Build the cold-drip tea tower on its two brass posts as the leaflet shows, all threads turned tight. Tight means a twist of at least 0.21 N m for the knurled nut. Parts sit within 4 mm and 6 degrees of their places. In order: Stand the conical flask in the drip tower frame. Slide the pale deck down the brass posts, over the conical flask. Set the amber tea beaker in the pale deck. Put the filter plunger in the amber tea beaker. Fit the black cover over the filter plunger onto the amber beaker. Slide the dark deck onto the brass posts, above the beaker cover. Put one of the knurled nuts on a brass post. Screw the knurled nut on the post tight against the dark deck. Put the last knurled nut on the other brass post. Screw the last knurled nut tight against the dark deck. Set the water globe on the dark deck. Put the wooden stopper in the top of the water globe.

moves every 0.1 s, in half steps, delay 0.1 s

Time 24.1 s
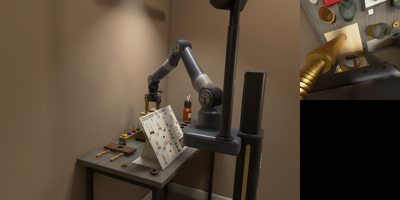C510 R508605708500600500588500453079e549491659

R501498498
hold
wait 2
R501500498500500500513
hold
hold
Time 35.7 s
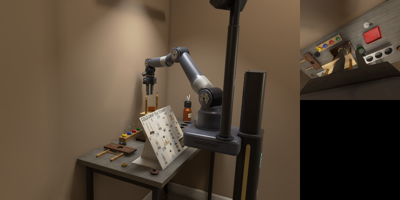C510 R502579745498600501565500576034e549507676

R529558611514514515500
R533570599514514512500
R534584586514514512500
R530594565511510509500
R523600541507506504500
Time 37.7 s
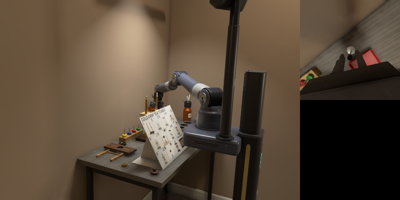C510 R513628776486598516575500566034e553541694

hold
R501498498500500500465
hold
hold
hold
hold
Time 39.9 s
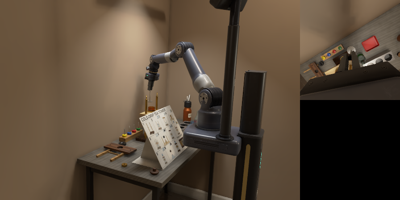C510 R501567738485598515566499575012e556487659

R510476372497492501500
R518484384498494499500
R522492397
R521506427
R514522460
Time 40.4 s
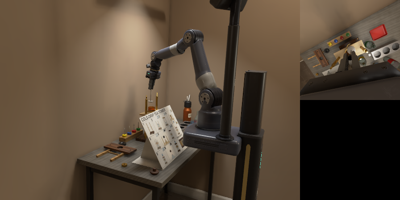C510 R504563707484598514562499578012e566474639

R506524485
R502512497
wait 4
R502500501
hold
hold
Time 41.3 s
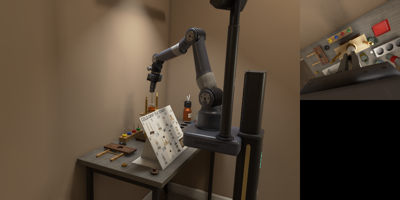C510 R505566704484598513562500578012e565474638

hold
R502506501
R501514503500498500500
R501518503
R500518500
hold
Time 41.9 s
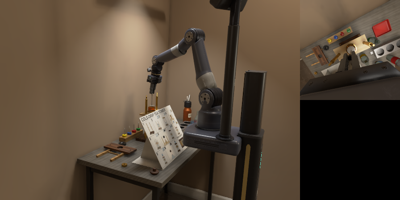C510 R505570704484598513561500579012e564475640

hold
R503498499
hold
R502502501
R500520500
R501542498
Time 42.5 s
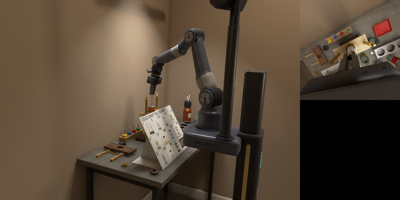C510 R505572704484598513561500579012e564476641

R501556498
R503562499
R502556501
R503546499
R501532498
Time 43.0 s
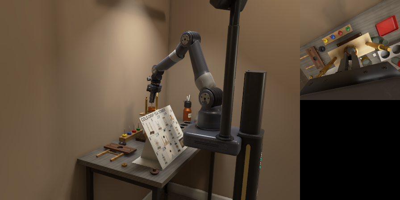C510 R505587704484598513561500579012e559479646

R501520498
R501510498
R503502499
hold
hold
R500498500500500500513
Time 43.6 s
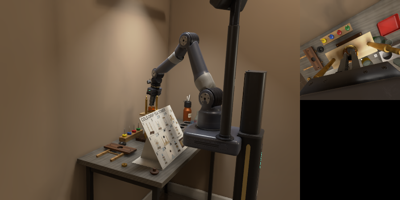C510 R505590704484598513561500579012e558480647

hold
hold
hold
R503494499
R503472499
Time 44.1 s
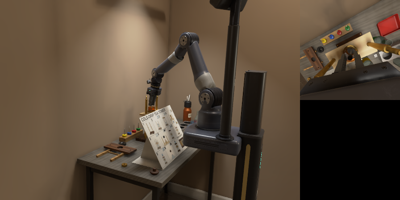C510 R505590704484598513561500579025e558480647

R502444501500502500500
R497418501498510499500
R489410499498518496540
R467430488498522496540
R442462476498524496540
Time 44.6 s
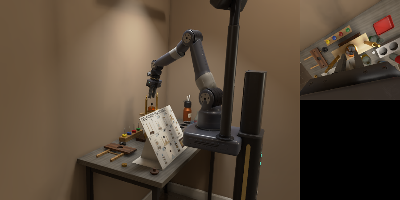C510 R504574704486598513567500574026e562476642

R421498462496530495538
R408526448495534497500
R408548439495536497500
R416558434495536497500
R425566430493536496500
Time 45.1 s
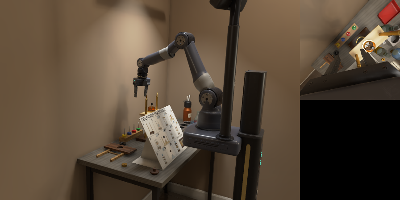C510 R483575693493599512585499552071e549482641

R435574428492536498500
R444582429494538499500
R452588431493538501500
R462598437493536501500
R470604444493536501500
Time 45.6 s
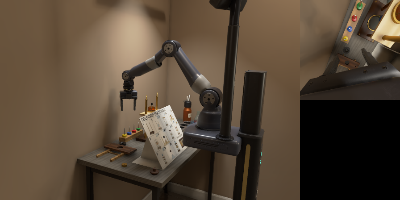C510 R464599672499600506599500517073e527497639

R478610453493536501500
R488614465495536502500
R494612478495526502500
R496602486496516502500
R499580493
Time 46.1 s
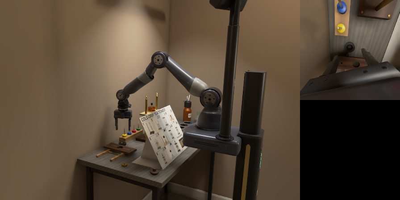C510 R459630662501600500599499488073e514514641

R502560497
R502530501
hold
hold
hold
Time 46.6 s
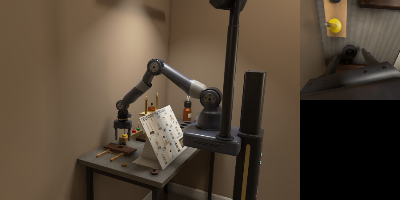C510 R459641662500600500599500486073e511519641

R501518498500502500500
R501534498
R500536500
R502526501
R503514499
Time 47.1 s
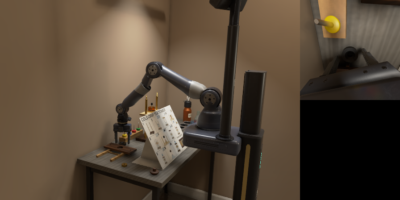C510 R458648661500600500599500485073e509525642

hold
hold
R502498501
R502498501500500500466
hold
hold
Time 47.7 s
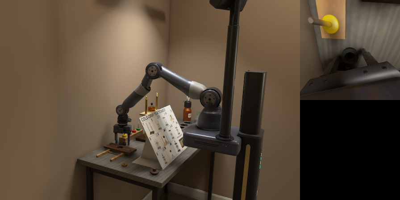C510 R458649661500600500599500485062e509525642

hold
hold
hold
R502494501
R502472501
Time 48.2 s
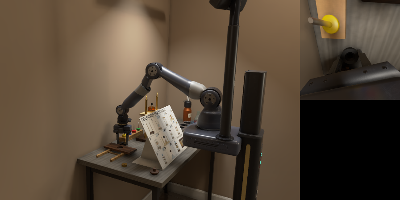C510 R458648661500600500599500485050e509525642

R503444502
R503414502
R502394501
R500382500
R502378501
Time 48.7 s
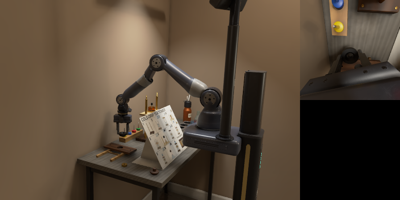C510 R459625662500600500599500485050e517509639

R506378510
R509380521
R515388538
R523394552500496500500
R535402564500480500500
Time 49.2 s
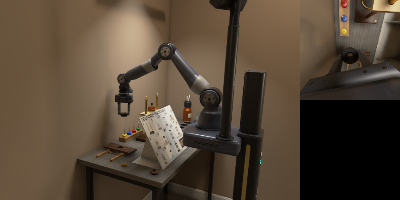C510 R461597668500600500599500485050e527497638

R545412571500464500500
R558424577500450500500
R567434577500444500500
R578446577500442500500
R588460573500442500500
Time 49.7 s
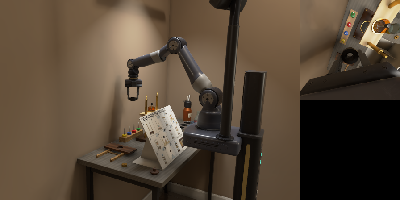C510 R477574690499600500595501531050e543486644

R599476565500442500500
R605492555501442498500
R598514542501446498500
R581532528500454500500
R549542514500468500500
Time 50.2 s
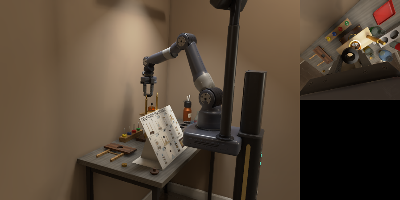C510 R503575703499600500568500573050e556481647

R523542504501480498500
R505526498
R501508498500498500500
hold
hold
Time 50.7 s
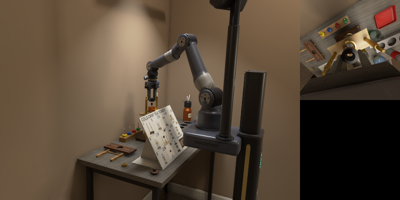C510 R506581704500600500562500579050e555482649

R499504497
R498512495
R498516495
R501516498
R502518501
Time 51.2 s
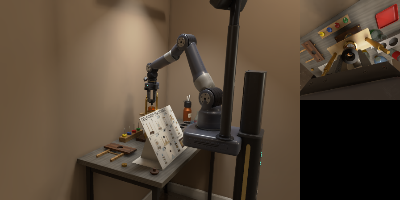C510 R505583703500600500562500579050e555482649

R502516501
R501510498
R501502498
hold
hold
R503514499
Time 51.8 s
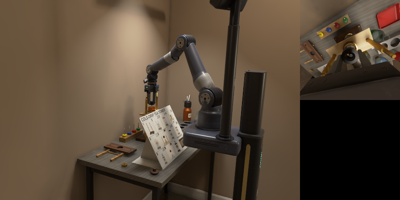C510 R505586703500600500562500579050e554483650

R503530499499498502500
R503528499499490502500
R502518501502482501500
R501512498502478501500
R501508498500478500500
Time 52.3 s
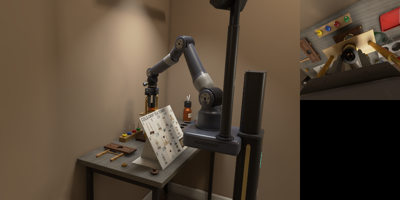C510 R505593704499600500552500585050e552485652

R501504498500482500500
R503502499500488500500
R501500498500494500500
hold
hold
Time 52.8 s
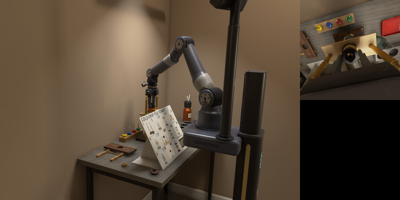C510 R505593703500600501544500590050e552485652

hold
R502500501500500500513
hold
hold
R501500498
R501484498
